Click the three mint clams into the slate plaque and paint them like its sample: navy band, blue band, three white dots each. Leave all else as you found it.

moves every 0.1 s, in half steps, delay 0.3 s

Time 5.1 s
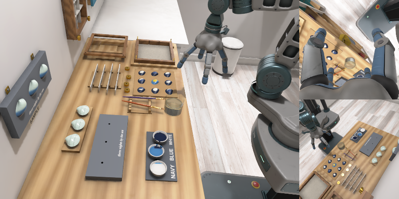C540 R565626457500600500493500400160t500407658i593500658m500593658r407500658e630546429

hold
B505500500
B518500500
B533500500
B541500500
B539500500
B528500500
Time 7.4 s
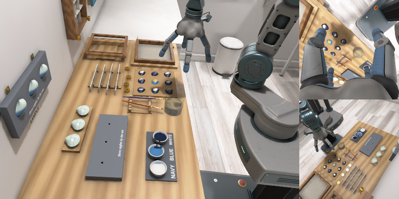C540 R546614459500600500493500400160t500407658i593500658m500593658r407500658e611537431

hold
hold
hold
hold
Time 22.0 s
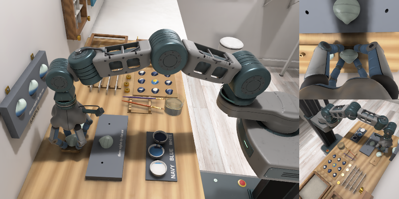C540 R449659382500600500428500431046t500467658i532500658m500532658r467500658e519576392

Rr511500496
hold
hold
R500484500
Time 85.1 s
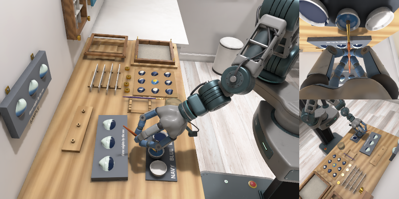C540 R506644374426567494457446428012t500485657i515500657m500516656r485500657e591545402

Ri488496494m502493496r510496495
Ri488496494m502492497r510496495
R498484501i488496494m502493497r510496495
R496460499i488496494m502492497r510496495
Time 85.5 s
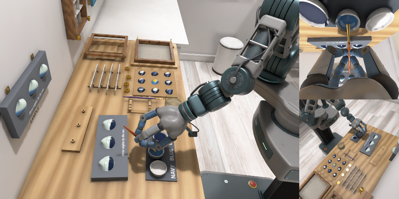C540 R506644374426567494457446428012t500485657i515500657m500516656r485500657e591545402

R474454496i488496494m502492496r510496495
R437466489i488496494m502492496r510496495
R409484484i488496494m502492496r510496495
R400494482500502500500i488496494m502493496r510496495e442534484
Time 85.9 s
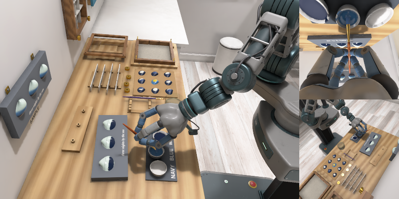C540 R506640374426567494457446428013t500485657i515500657m500516656r485500657e592543404

R399498485i488496494m502493496r510496495
R399502485i488496494m502493496r510496495
R407506485t500507497i488496494m502493497r510496495
R426506486i488496494m502493497r510496495
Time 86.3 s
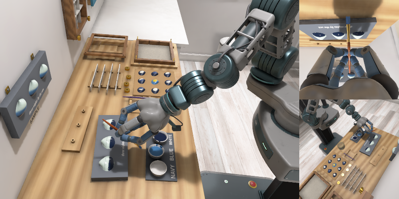C540 R489636371426567495456446428012t500485657i515500657m500516656r485500657e583546403

R457504493i488496494m502493497r510496495
R483502496i488496494m502492497r510496495
Ri488496494m502492497r510496495
Ri488496494m502492496r510496495
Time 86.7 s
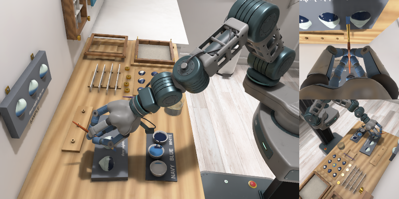C540 R470637368426567495456446428013t500485657i515500657m500516656r485500657e570553399

Ri488496494m502493496r510496495
Ri488496494m502493496r510496495
Ri488496494m502493496r510496495
Ri488496494m502493497r510496495
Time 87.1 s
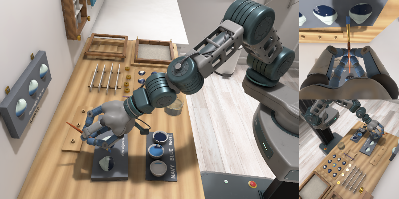C540 R467637368426567495456446428012t500485657i515500657m500516657r485500657e569554399

Ri488496494m502493497r510496495
R498508501i488496494m502493497r510496495
R496520501499500498500i488496494m502492496r510496495
R492526500i488496494m502493496r510496495
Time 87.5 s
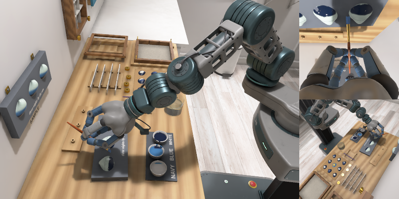C540 R467637368426567495456446428012t500485657i515500657m500516656r485500657e569554399

R488522501i488496494m502493496r510496495
R492510494i488496494m502493497r510496495
R497492480i488496494m502493497r510496495
R503484472i488496494m502493497r510496495
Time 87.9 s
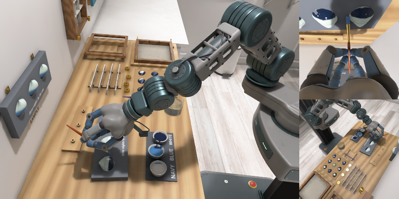C540 R466640368426568495456446428012t500485657i515500657m500516656r485500657e567556398

R503486470i488496494m502492496r510496495
R503492470i488496494m502492496r510496495
R502498468i488496494m502492496r510496495
R502502468i488496494m502493496r510496495
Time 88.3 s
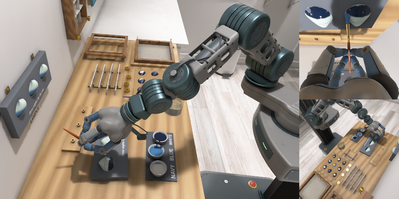C540 R465640365426568494456446428013t500485657i515500657m500517656r486500657e566557396

R503506470i488496494m502493496r510496495
R501512473i488496494m502493497r510496495
R502516475i488496494m502493497r510496495
R496512485i488496494m502493497r510496495
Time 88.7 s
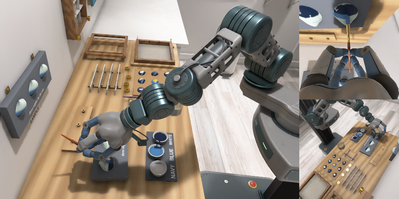C540 R466639358426568494456446428013t500485657i515500657m500516656r486500657e566557392

R491502496i488496494m502492496r510496495
R490494509i488496494m502493496r510496495
R494488518i488496494m502493497r510496495
R496484526i488496494m502493497r510496495
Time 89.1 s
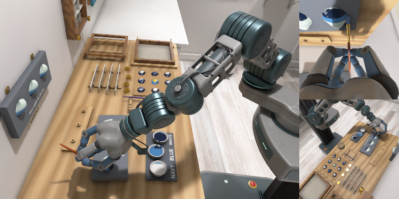C540 R466642353427568494456446428013t500485657i515500657m500517656r485500657e564559388

R499488529i488496494m502493497r510496495
R497494530i488496494m502493497r510496495e506500523
R497498530t500507496i488496494m502493497r510496495
R497502530i488496494m502493497r510496495
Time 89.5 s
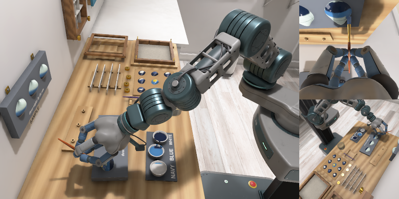C540 R465640356426568495456446428012t500485657i515500657m500516656r485500657e564558390

R497508530i488496494m502493496r510496495
R497514528i488496494m502493497r510496495
R498516525i488496494m502493497r510496495
R505500517i488496494m502493497r510496495
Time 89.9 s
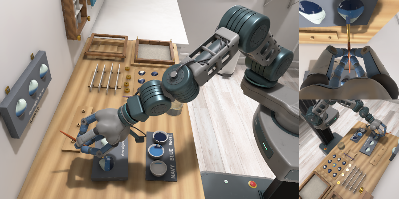C540 R464639362426568495456446428012t500485657i515500657m500517656r486500657e565558395

R515472509i488496494m502493496r510496495
R539462506i488496494m502493496r510496495
R571476511i488496494m502493497r510496495
R591490516i488496494m502493497r510496495
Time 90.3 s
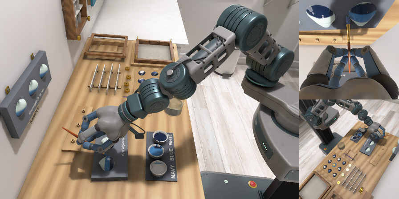C540 R464641368426568495456446428012t500485656i515500657m500516656r486500657e565558398

R597498516i488496494m502493497r510496495
R597502516i488496494m502492497r510496495
R597502516501498498500i488496494m502492496r510496495
R593508515i488496494m502492496r510496495e560480517
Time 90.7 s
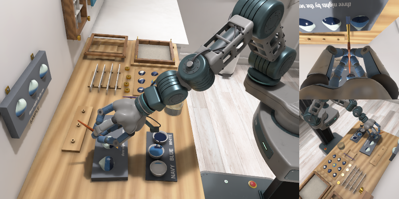C540 R477636370426567494456446428012t500485656i515500657m500517656r486500657e576550401

R584518513i488496494m502492496r510496495
R560532509i488496493m502493496r510496495
R528542503i488496493m502493496r510496495
R506538500i488496493m502493496r510496495
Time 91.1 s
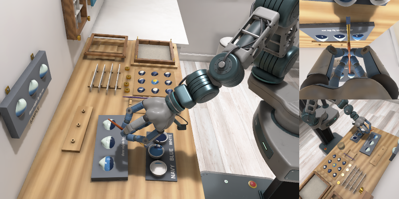C540 R498636373427568494457446427012t500485656i515500657m500516656r486500657e589543405

R500518500500500500500i488496494m502492497r510496495
Ri488496494m502492497r510496495
Ri488496494m502492496r510496495
Rt500506497i488496494m502492496r510496495
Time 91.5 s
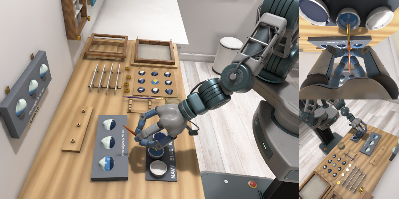C540 R506644374427568494457447427012t500485656i515500657m500517656r486500657e591545403

Ri488496494m502492496r510496495
Ri488496494m502492496r510496495
R500494500i488496494m502492496r510496495
R500474500i488496494m502492496r510496495
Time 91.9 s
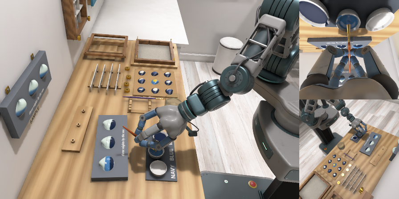C540 R506644374427568494457447427012t500485656i515500657m500517656r486500657e591545403

R491458504i488496494m502492496r510496495
R466458513500502500500i488496494m502492496r510496495
R440470522500504500500i488496494m502492496r510496495
R423486528500506500500i488496494m502492496r510496495
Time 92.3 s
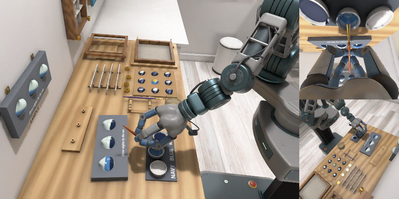C540 R506642374427568494457447427012t500485656i515500657m500517656r486500657e592544404

R418496534500506500500i488496494m502492496r510496495
R416500534500504500500i488496494m502492496r510496495
R414502535500504500500i488496494m502492496r509496495
R413504533501504502500i488496494m502492496r509496495
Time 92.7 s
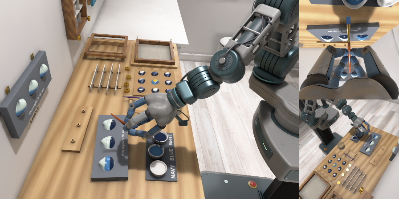C540 R495635379427568496455447429012t500485656i515500657m500517656r486500657e588543407

R419504529i488496494m502492496r509496495e453532508
R436504525498502501500i488496494m502492496r509496495
R457504519i488496494m502492496r509496495
R479502507i488496494m502492496r509496495
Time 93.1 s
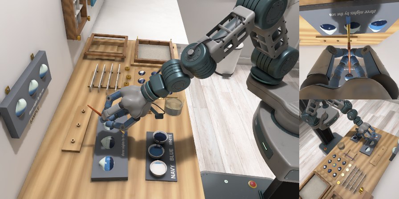C540 R476636386427568499452447430012t500485656i515500657m500516656r486500657e576548409

Ri488496494m502492496r509496495
R502498499501500502500i488496494m502492496r509496496
Ri488496494m502492496r509496496
R500502500i488496494m502492496r509496496
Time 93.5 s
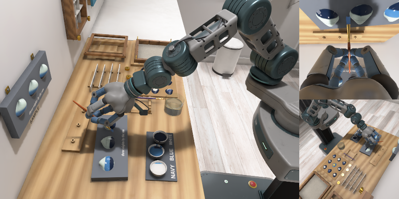C540 R466637390427568499451447431012t500485656i515500657m500516656r486500657e570552410

Ri488496494m502492496r509496495
Ri488496494m502492496r509496495
Ri488496494m502492496r509496495
R500504500i488496494m502492496r509496496
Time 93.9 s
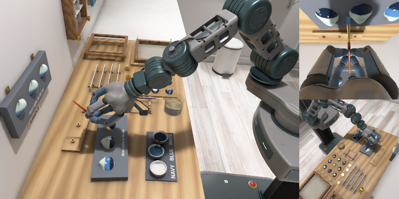C540 R466637390426567499452446431012t500485656i515500657m500516656r486500657e570552410

R498516501i488496494m502492496r509496496
R494526500i488496494m502492496r509496496
R489526499501500502500i488496494m502492496r509496495
R489516497i488496494m502492496r509496495
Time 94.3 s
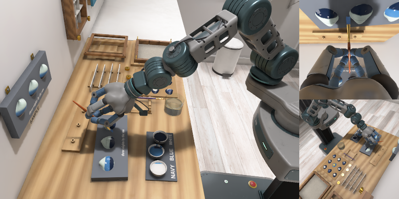C540 R466637390426567499452446431012t500485656i515500657m500516656r486500657e570552410

R493500487i488496494m502492496r509496495
R498488478i488496494m502492496r509496496
R503486470i488496494m502492496r509496496
R502490468i488496494m502492496r509496496
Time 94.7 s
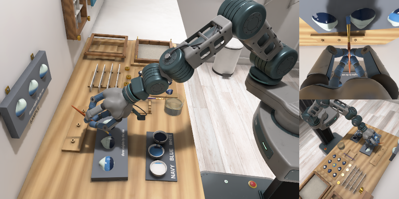C540 R464642390426567499452446430012t500485656i515500657m500516656r486500657e567555409

R500494469i488496494m502492496r509496495
R500500469i488496494m502492496r509496495
R500504469i488496494m502492496r509496495
R500508469i488496494m502492496r509496496
